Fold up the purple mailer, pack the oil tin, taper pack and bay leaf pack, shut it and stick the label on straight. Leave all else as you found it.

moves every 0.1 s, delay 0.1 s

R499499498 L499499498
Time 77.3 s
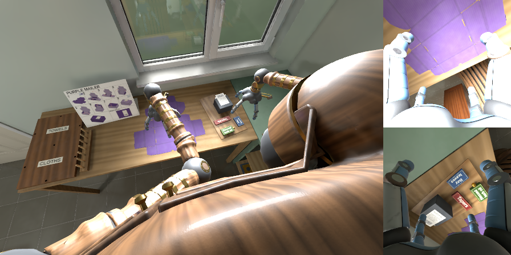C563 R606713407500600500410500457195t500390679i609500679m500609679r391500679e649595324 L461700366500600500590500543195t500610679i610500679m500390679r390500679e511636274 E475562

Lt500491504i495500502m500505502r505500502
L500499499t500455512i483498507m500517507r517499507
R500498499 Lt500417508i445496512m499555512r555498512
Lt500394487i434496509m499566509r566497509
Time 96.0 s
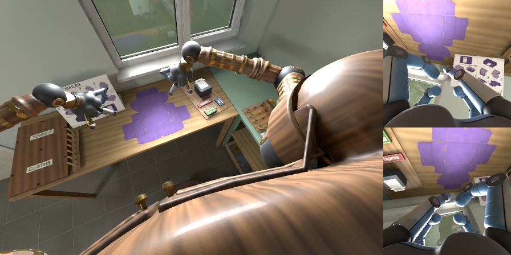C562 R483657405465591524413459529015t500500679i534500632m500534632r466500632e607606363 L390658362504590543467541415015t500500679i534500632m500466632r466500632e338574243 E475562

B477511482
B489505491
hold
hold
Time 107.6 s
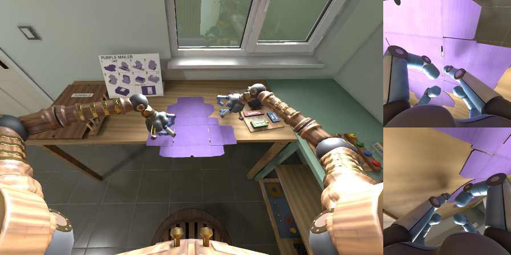C552 R559679432445578529431438538015t500500679i534500632m500534632r466500632e636618314 L475675372537593502439526425015t500500679i534500632m500466632r466500632e364590314 E500552

R494505506 L517510474490501495500e507516502
R498501501 L510515484495501497500e506514501
L504514492e505511501
L501510497
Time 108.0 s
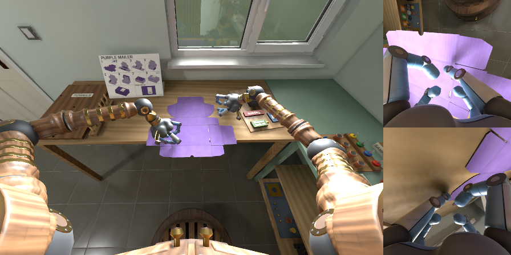C552 R557681435442575532435433536015t500500679i534500632m500534632r466500632e635621314 L482680363542590490439520423015t500500679i534500632m500466632r466500632e365596315 E500552

L500505499
R500500499 Lt500500501
hold
Lt500502501
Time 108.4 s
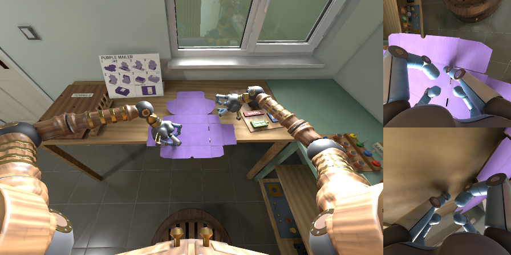C552 R557681435442575532435433536015t500500679i534500632m500534632r466500632e635621314 L482681362543590489439520423013t500498678i534500632m500466632r466500632e366596314 E500552

Lt500502501
hold
R498499499 Lt500503501
R490499500500499501500
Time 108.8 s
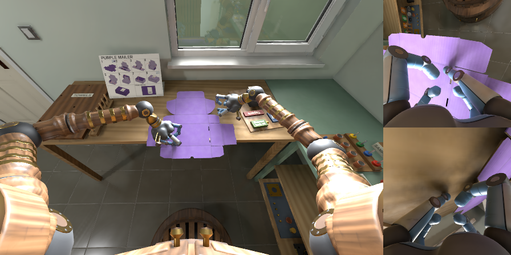C552 R557681435442575532435433536015t500500679i534500632m500534632r466500632e634621314 L482681362543590489439520423013t500498678i534500632m500466632r466500632e366596315 E500552

R481499500500499502500
R475499501500500503500
R474499501500500503500 L500500500
R483499500 L501494501
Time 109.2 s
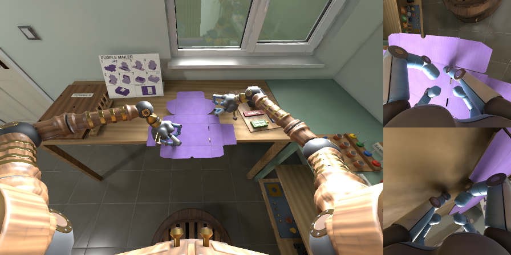C552 R548681436439573531437431536015t500500679i534500632m500534632r466500632e630623317 L482681362543590489439520423014t500499678i534500632m500466632r466500632e366596315 E500552

R493499499e496498505 L503489504t500502502
L508490512t500501501
L514493520t500499499
L520496527
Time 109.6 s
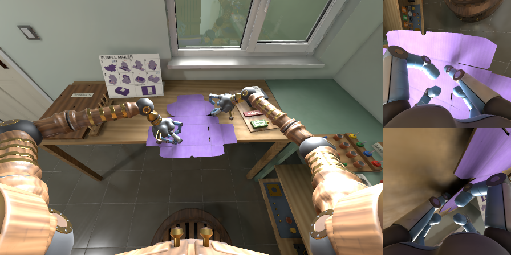C552 R545681436438572531437431536015t500499679i534500632m500534632r466500632e630623318 L483678365543590489439520423016t500502680i534500632m500466632r466500632e367595317 E500552

L522498530e528500526
Rt500501499 L516504522e522501519
L509508512
L503511502
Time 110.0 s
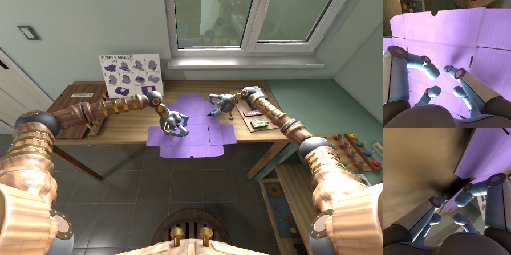C552 R545681435438572531437431536015t500500679i534500632m500534632r466500632e629623317 L492679377542590488439519423015t500500678i534500632m500466632r466500632e378596326 E500552

L499511496t500499500
Rt500501500 L497513494
L497514495t500503502
L499512498t500508505
